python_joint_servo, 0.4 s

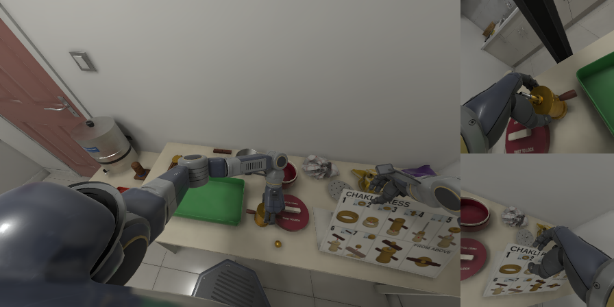R joints 75 68 -75 113 49 -84 41, 472 -326 313, 0 0 -100, 98 -21 0, 36, tips 15 21 124, 24 72 125, 6 72 125, -10 40 66, -21 39 59. L joints 1 57 -78 53 92 -93 -113, 392 -32 104, -1 -1 -100, 95 33 -1, 66, tips 20 -6 124, 24 -87 125, 5 -86 125, -10 -43 56, -22 -42 51. Torso joints 702. Base. Head 20 49. Camera 106 24 761, 62 23 -75, 35 -94 0
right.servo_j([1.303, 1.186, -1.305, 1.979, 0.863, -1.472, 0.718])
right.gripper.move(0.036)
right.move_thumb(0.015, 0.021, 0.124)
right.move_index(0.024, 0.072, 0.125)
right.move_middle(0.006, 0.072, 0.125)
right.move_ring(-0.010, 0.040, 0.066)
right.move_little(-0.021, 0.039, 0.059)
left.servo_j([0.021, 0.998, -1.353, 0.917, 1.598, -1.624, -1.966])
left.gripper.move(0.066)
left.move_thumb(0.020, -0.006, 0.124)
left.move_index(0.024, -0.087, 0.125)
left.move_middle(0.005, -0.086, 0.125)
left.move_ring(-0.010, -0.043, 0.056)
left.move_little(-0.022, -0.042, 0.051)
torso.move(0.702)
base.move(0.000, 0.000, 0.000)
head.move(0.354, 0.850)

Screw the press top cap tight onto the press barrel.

right.servo_j([1.297, 1.186, -1.306, 1.971, 0.862, -1.469, 0.716])
right.move_thumb(0.015, 0.022, 0.124)
left.servo_j([-0.136, 1.047, -1.381, 0.745, 1.577, -1.734, -2.270])
left.gripper.move(0.051)
left.move_thumb(0.019, -0.051, 0.114)
left.move_index(0.022, -0.063, 0.122)
left.move_middle(0.006, -0.065, 0.120)
